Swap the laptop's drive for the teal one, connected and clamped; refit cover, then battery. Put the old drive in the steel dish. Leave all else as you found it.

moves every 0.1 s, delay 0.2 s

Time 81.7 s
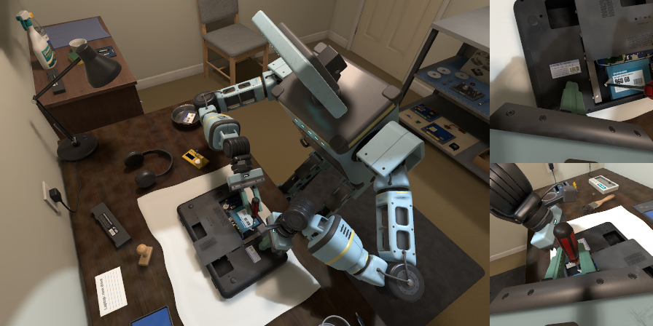C548 R514693373526549417405497468026e466680487 L520721356457590494487500599000e608693322

hold
R499509500503501499500
hold
hold
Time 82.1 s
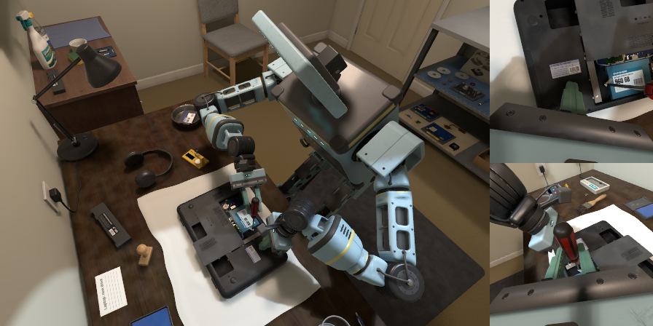C548 R514693372522549415403498474026e466680486 L520721356457590494487500599000e608693322

R499510499503508499500
R498510499503515499500
R498509499503518499500
R497509499503519499500e508512483
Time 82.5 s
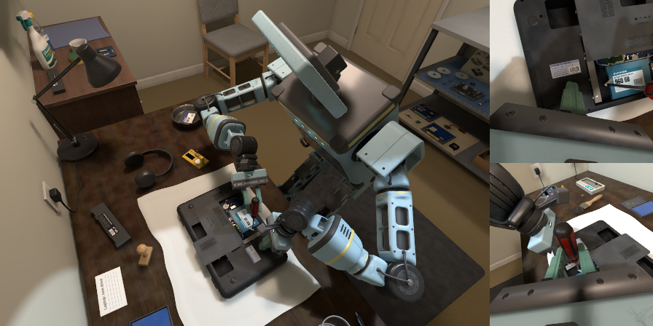C548 R514693373515549414402498482026e467682486 L520721356457590494487500599000e608693322

R497509499503519499500e509509480
R497509499503519498500e510509479
R497509499503520499500e511508477
R497509499503520499500
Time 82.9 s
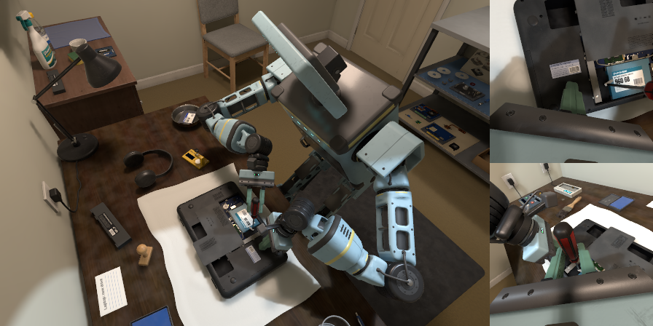C548 R513693372492549413400499509026e470687479 L520721356457590494487500599000e608693322

R497509499502519499500
R497509500502519498500
R497509500503520498500e513495473
R497509499503519499500e510485473
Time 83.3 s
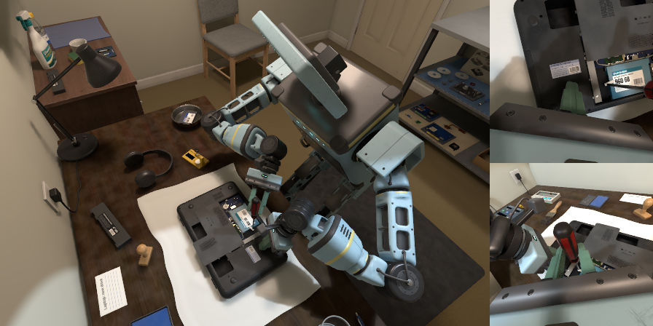C548 R513694373469549418407499536026e476690469 L520721356457590494487500599000e608693322

R497508500503519499500e511484474
R497508500502518498500e511485476
R498508500502512499500e507487484
R498508500e503492493
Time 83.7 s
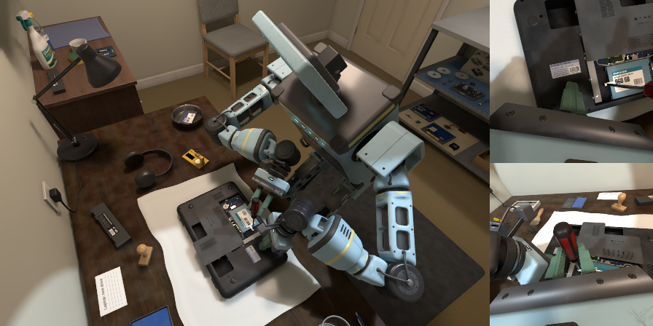C548 R513693373448549430420500559026e480685458 L520721356457590494487500599000e608693322

Re501496498
hold
hold
R498494499e498483496
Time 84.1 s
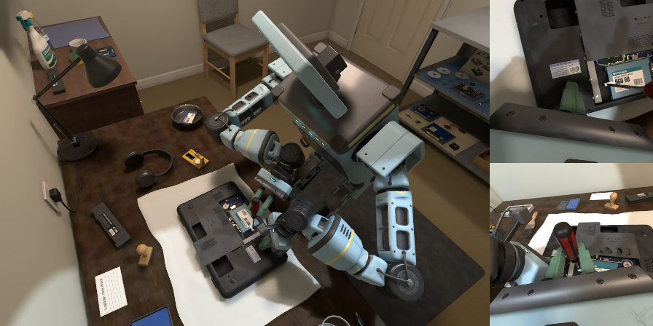C548 R513693373444549433423500564026e482680454 L520721356457590494487500599000e608693322

R497481500503501498500e496465495
R495472504504501497500e494455499
R492474508506500496500e492455506
R487486512510500493500e489466513
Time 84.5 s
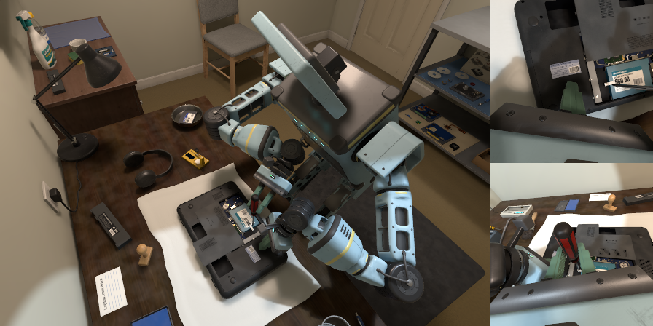C548 R512688373444551435424500565026e481673453 L520721356457590494487500599000e608693322

R483498515513500489500e487477519
R483505517514500488500e487490520
R483506518514500488500e488498520
R483508518514499489500
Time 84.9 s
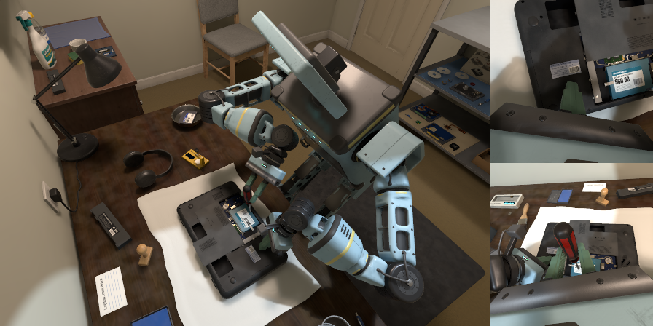C548 R507683379451567444424499565026e476658459 L520721356457590494487500599000e608693322

R483509519514499489500 L500511500
R484511520514500488500 L499500500
R484511520514500488500 L497486500500501499510
R486512521514499489500e493498516 L493477503500505500500
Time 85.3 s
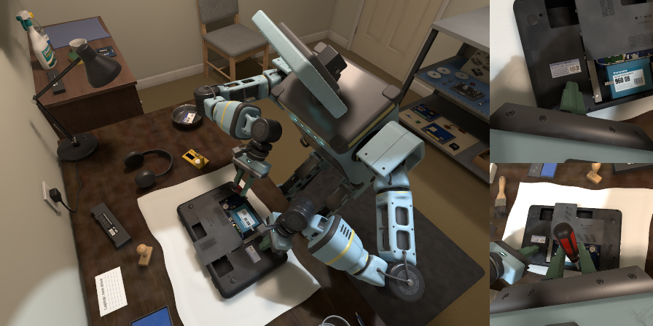C548 R500686388465585460423498564026e471658467 L521721356458590494487500599000e608693322

R488512523514499489500e493493517 L490478507500509500523
R487513523514500489500e494498515 L485483509500513499500
R487515523514500489500e495502513 L482487510500516499516
R488516524514500488500e495498515 L480489512500518499500
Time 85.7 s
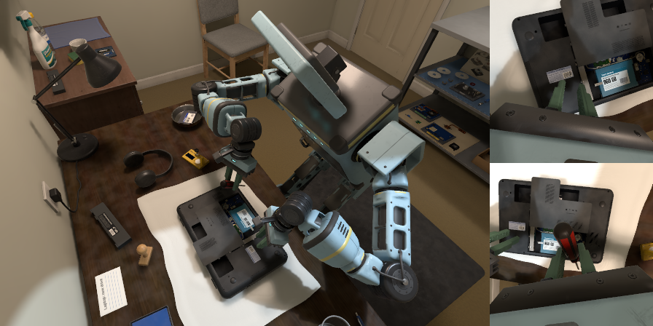C548 R493691397482596479422498563026e468658474 L517713358458591498496500600025e603690322

R489516525514500488500e496495513 L479491512499518499513
R489516526514499489500e496496514 L480493512499517499500
R490517527514499489500e497495512 L481496511500517499511
R491517528514500489500e497500512 L480497511500517499500
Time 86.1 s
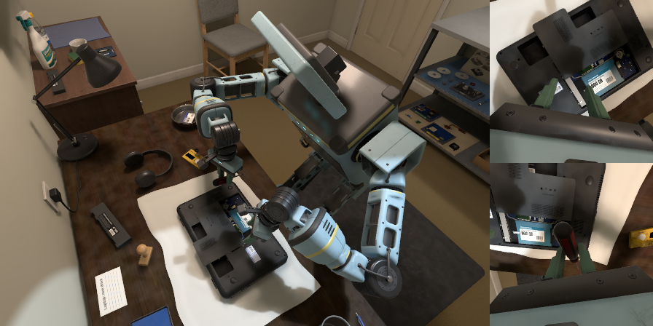C548 R488698408499600501422499562026e466657480 L508708363461592508523501597052e593688323

R492518528514500489500e498501508 L480498512500518499512
R493519529514499488500e498498509 L481499512499518499500
R494519529513499489500e498501508 L481499511499517500512
R495522527513500489500e499502504 L481499511500517500500
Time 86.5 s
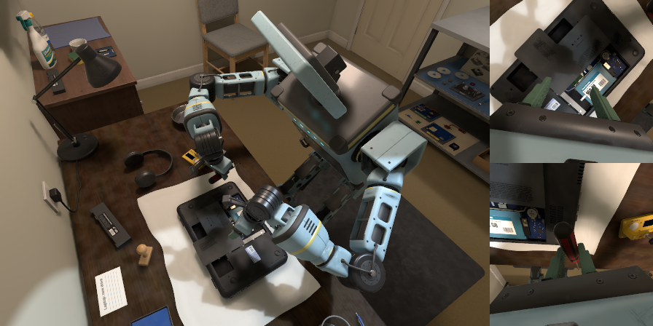C548 R484706420516596522421499561026e464657484 L499707368467593517548501588075e582687326

R496525523512500490500e500504499 L481498511500517499511
R498532516508500494500 L481499511500517499500
R499539510 L481500510499517499512
R500532504 L482499510499516499500
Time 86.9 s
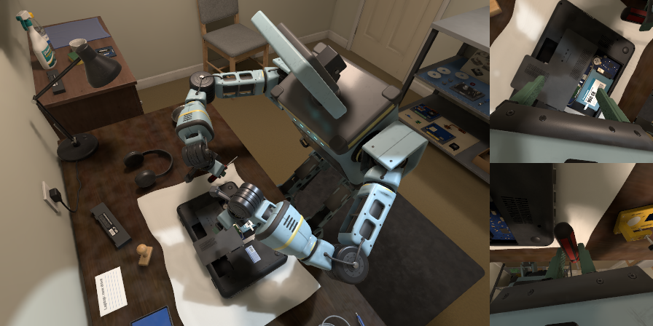C548 R482717431530587539421501561026e464657486 L491707373474593525569501572098e572685331

R500519501499499501516 L484499509500514500500
R500508499 L490499506500509500500
L496500502500504500500
L498500501
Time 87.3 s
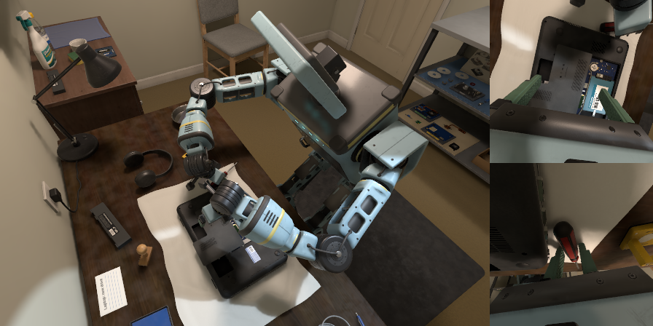C548 R481728433530587540420500560036e464664486 L483706377481594529584500554110e563682337

R500497501
R500481504 L500500500500500500500
R500463508
R500457517e497474519
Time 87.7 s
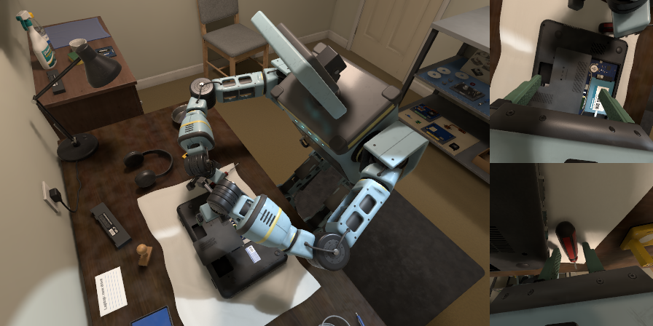C548 R482727433530587540420500560042e464664487 L482706377482594529585500553110e561681338

R499460525e498468526
R499461529e499467528
R500463527e503466527
R500477516e503478516
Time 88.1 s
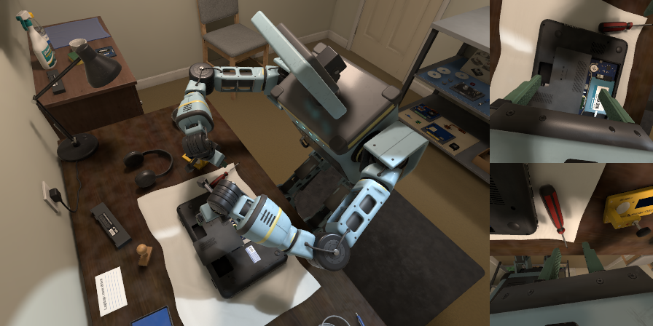C548 R481709442530587539420500560042e463653495 L483706377482594529585500553110e561682338

R500492505e501493505
Re500500499
hold
hold
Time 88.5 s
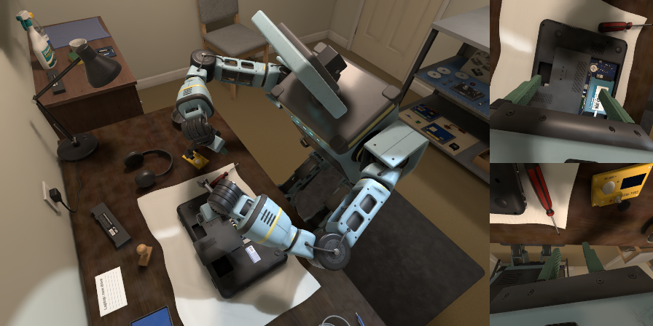C548 R481701448530587539420500560042e463644502 L483706377482594529585500553110e561681338

hold
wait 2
R501500500
hold
hold
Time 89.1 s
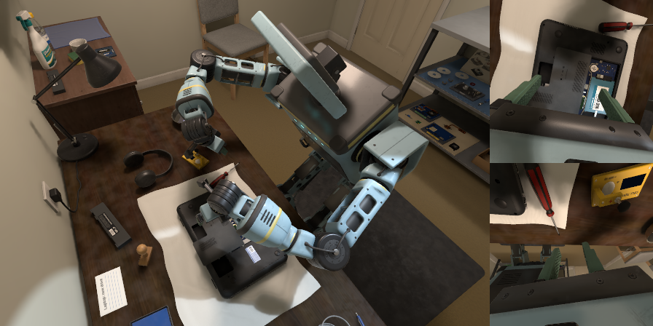C548 R481701447530587540420500560042e463644502 L483706377482594529585500553110e561681338

hold
L500519499500500500497
L499535497500500500496
L499534497
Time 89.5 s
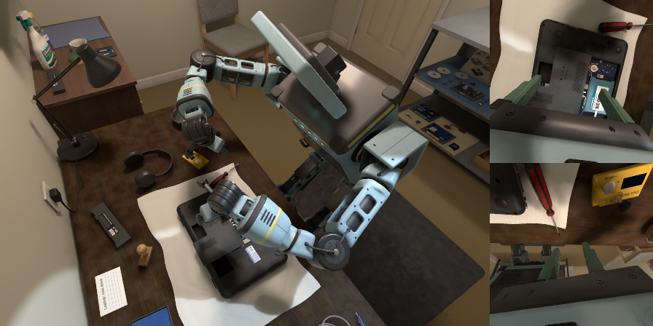C548 R482701448530587540420500560042e463644502 L482707377482594529585500553110e561681338

L499522498
L500514499
L500510500
hold
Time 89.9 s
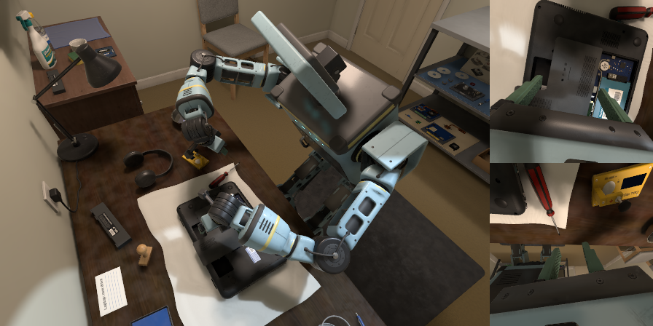C548 R482701447530587540420500560042e463644502 L482720376482594529585500553106e564688338

L500502500
hold
hold
L500500500499500500483
hold
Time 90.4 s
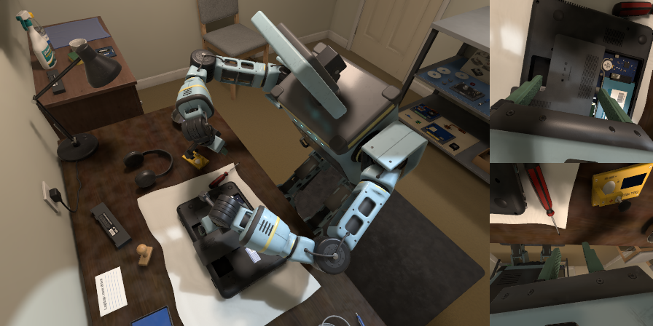C548 R482701448530587540420500560042e463644502 L482722376482594529585500552106e564689338

L500499500500500500500
hold
L500500500
hold
hold
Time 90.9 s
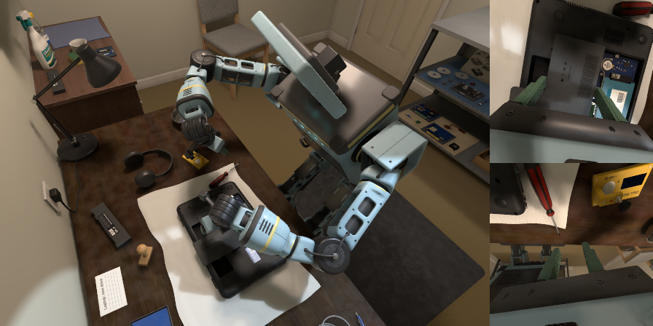C548 R482701447530587540420500560042e463644502 L482722376482594529585500553092e564689338

L502492501
L507485504
L521488513501500501500
L535496522502499501500
R500500500 L538501523502499501500
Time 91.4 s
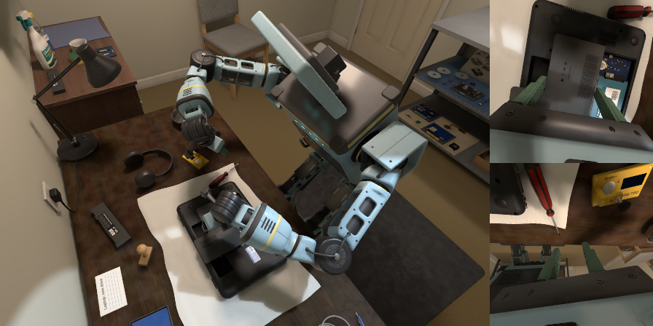C548 R482701448530587540420500560042e463644502 L485718378482594529585500553092e564688337

L533501520502499501500
L521501512
L509501505
L502501502
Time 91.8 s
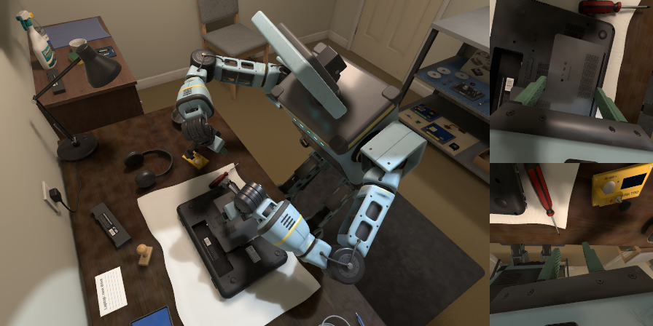C548 R482701448530587540420500560042e463644502 L500718387479593531584501554092e573692333

hold
hold
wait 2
L501502501501501500500
L501504501
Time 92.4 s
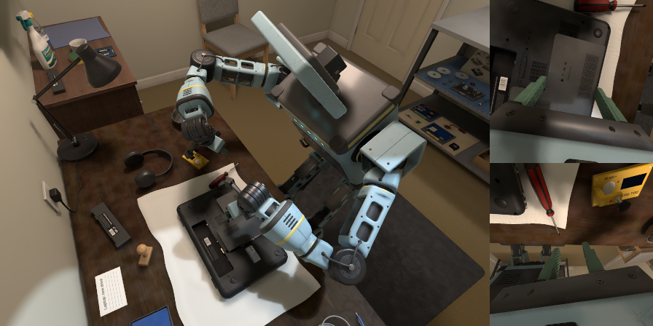C548 R482701448530587540420500560042e463644502 L501718388480593532584500554092e574693333

L501505500
L500505500
L500505500
L500504500
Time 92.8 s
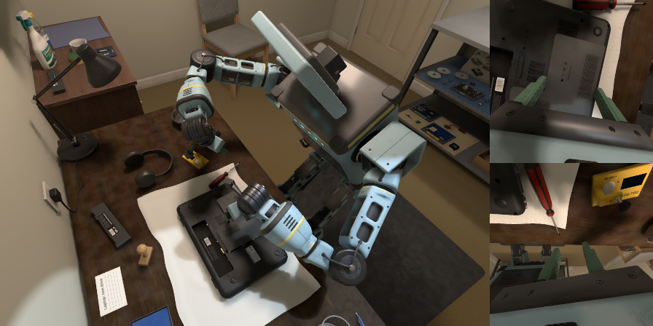C548 R482701448530587540420500560042e463644502 L501720388480592533585500553092e575694333

hold
L500501500500500500506
hold
L499500500
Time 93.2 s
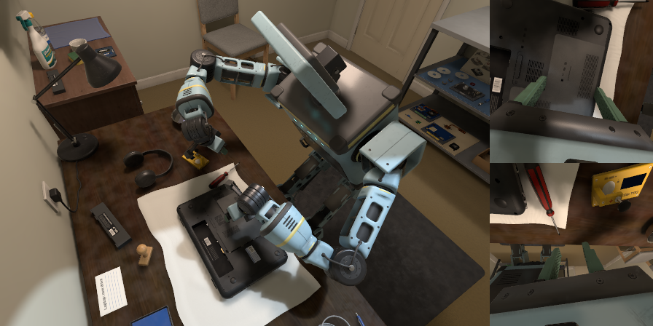C548 R482701448530587540420500560042e463644502 L501721388480592533585500553093e575694333

L499495500
L500489499500499500492
L500488491499493500500
L500492482499485500470
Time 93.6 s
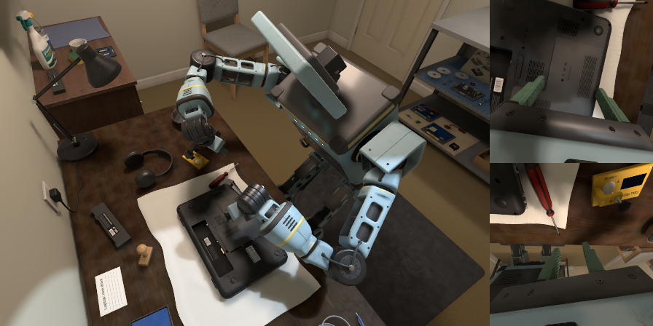C548 R481701448530587540420500560042e463644502 L501720388480592533585500553098e575694333

L499496479500482500500
L499499479500482500469
L500500479499482500500
L500500479499482500469
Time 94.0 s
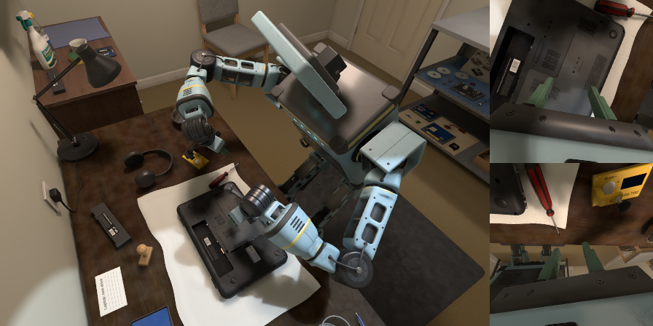C548 R482701447530587540420500560042e463644502 L501717381473593527571500570061e578692331

L499500478500482499500
L499500478500482499470
L500501479499482500500
L500501482499484500500
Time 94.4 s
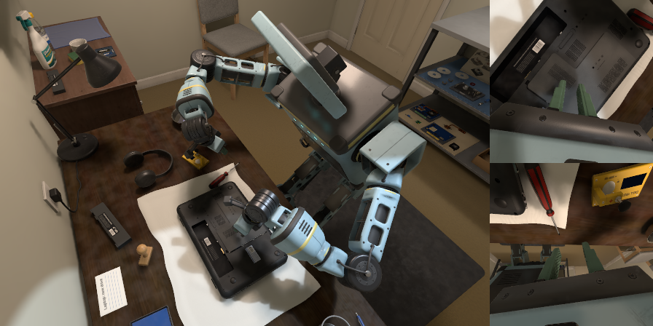C548 R482701448530587540420500560042e463644502 L501717371467593518549500587016e583692328

L500500489500490500500
L500500495500496500500
hold
L500500499
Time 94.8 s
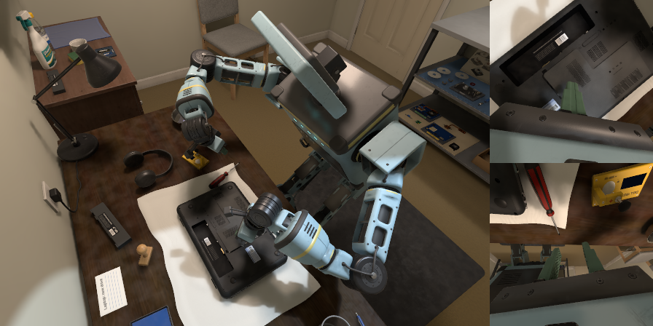C548 R482701448530587540420500560042e463644502 L501717365464593511531501595000e586691327

hold
L500500500
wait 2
L501507500500499500500
L501513500501498500500
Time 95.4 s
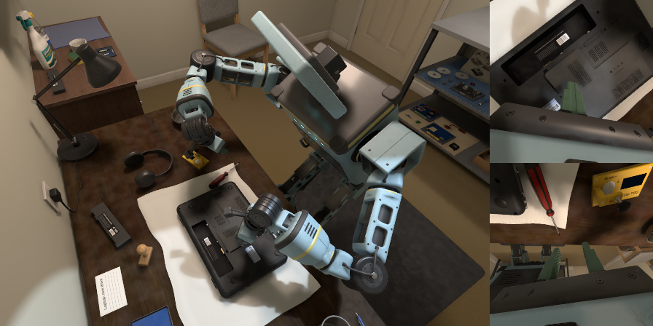C548 R482701448530587540420500560042e463644502 L501717365464593511531501595000e586691327

L500513499
L499508499
L500506500
L500506500
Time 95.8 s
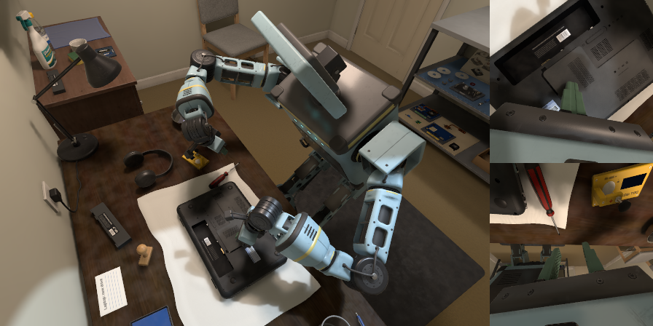C548 R482701448530587540420500560042e463644502 L501721364464593511530500595000e587693327

L499507500
L499507499
L500507497
L502507495
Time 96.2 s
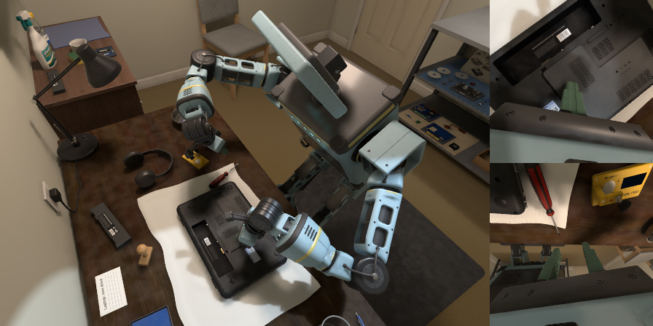C548 R482701448530587540420500560042e463644502 L501721364463592511530500595000e588694327

L503507494
L504507493
hold
L503506496
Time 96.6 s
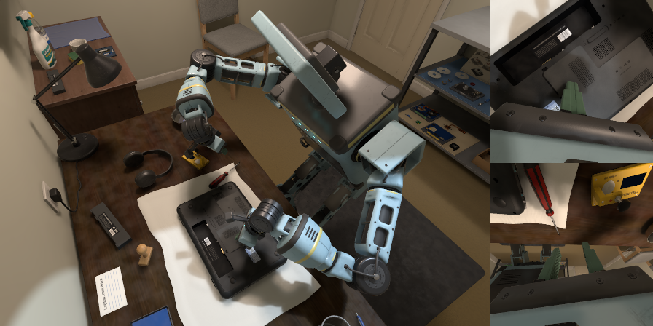C548 R482701448530587540420500560042e463644502 L501721364463592512530500595000e589694327

L501498499
L500491504499498498500
L494489523499492499500
L490493542499487499500
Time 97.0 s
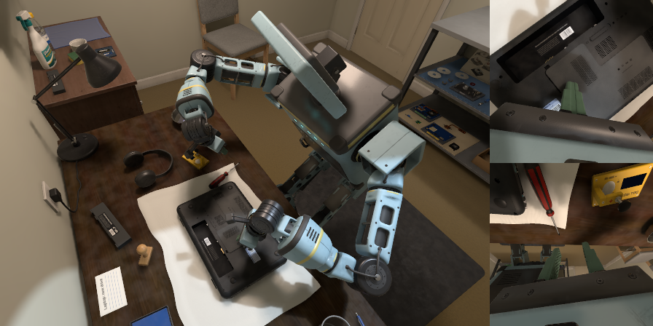C548 R482701447530587540420500560042e463644502 L502720363464593511529500596000e589693326

L488497550500485500500
L488498550500484500500
L489498549500484500500
L490497545500485500500e463499528
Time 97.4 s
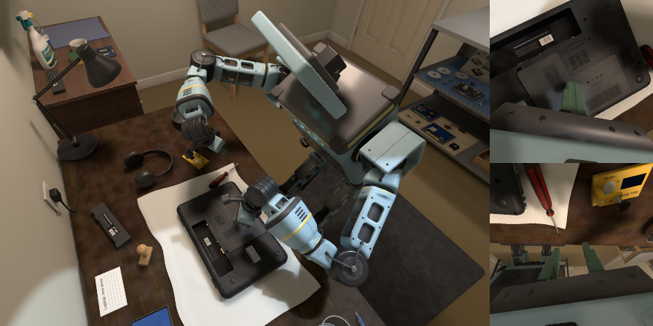C548 R481701448530587540420500560042e463644502 L497718381463593504511500599000e577695332

L494498529500491500500e476492515
L498499511500496500500e490491503
L500500501
hold
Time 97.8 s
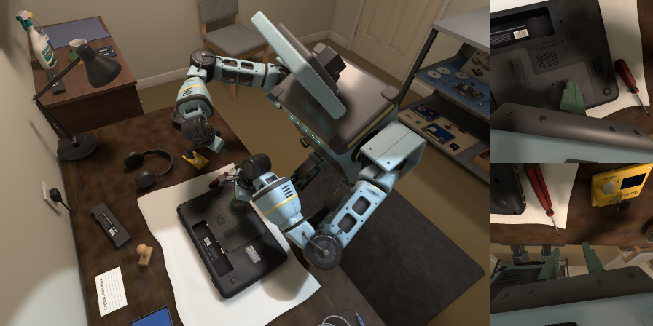C548 R481701448530587540420500560042e463644502 L494717396462593497493500600000e562694343

hold
hold
L504500481500507500500
L508500462500514500500
L510500453501516500500
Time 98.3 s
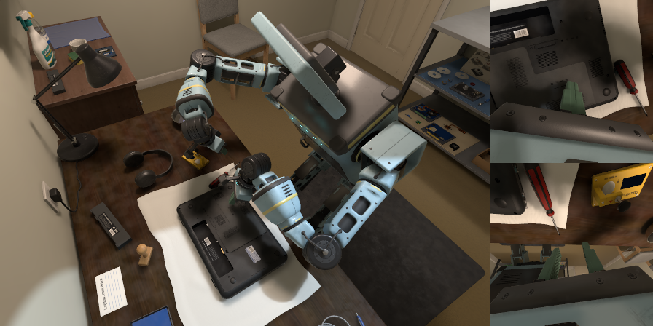C548 R482701448530587540420500560042e463644502 L494717396462593497492500600000e561693343

L510501454501516500500
L509500455500515500500
L508501458500514500500
L506506470500511500500
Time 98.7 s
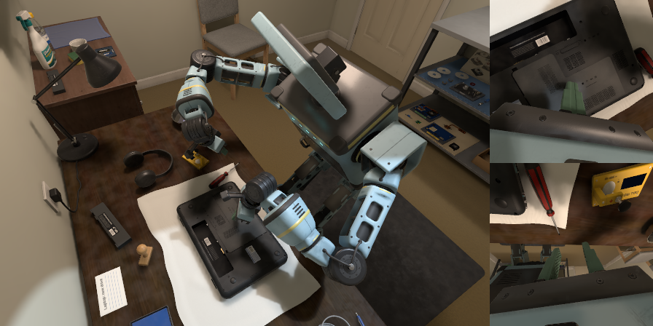C548 R482701447530587540420500560042e463644502 L498717378463593506515500599000e576691331

L503510484500506500500
L501510494
L501508499
L501507500
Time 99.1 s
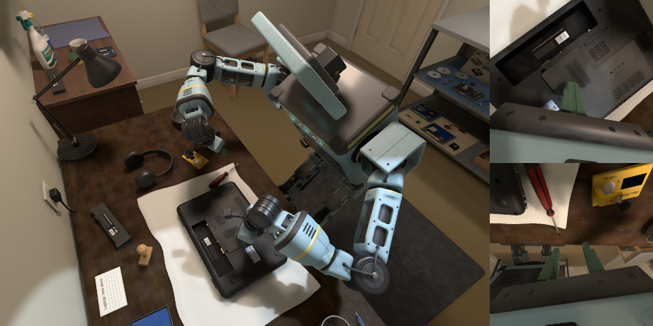C548 R482701447530587540420500560042e463644502 L501719365465593512530499595000e587690326

L500506500
L500506500
hold
L502506498
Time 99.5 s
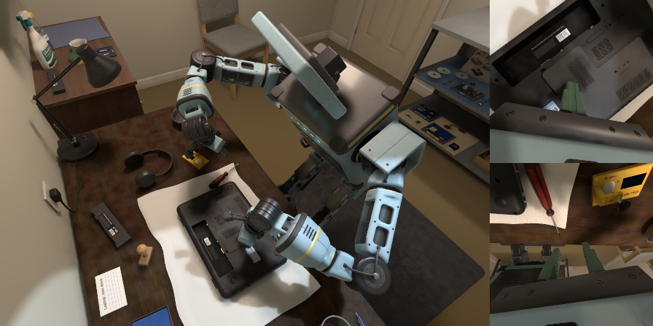C548 R482701448530587540420500560042e463644502 L501721364464593512530500595000e588691326

L503506496
L503506495
L504506495
L503506495
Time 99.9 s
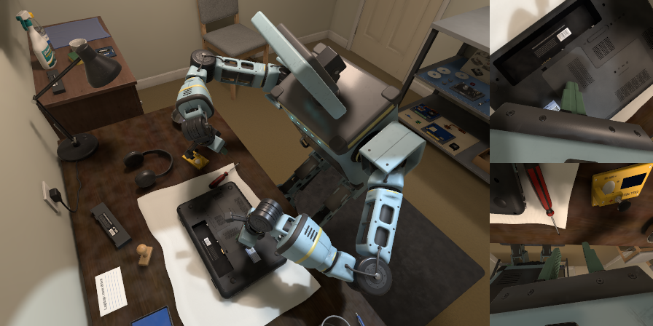C548 R482701448530587540420500560042e463644502 L501721364464593512531500595000e588691325

L502504496
L501497499
L500489504499498499500
L494488523499493500500
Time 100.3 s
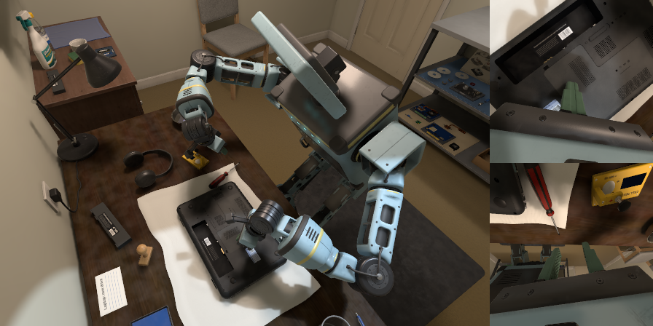C548 R482701448530587540420500560042e463644502 L502721363464593512531499595000e589691325

L490493542500487500500
L488497551500483500500
L488497550499483500500
L489497549500484499500
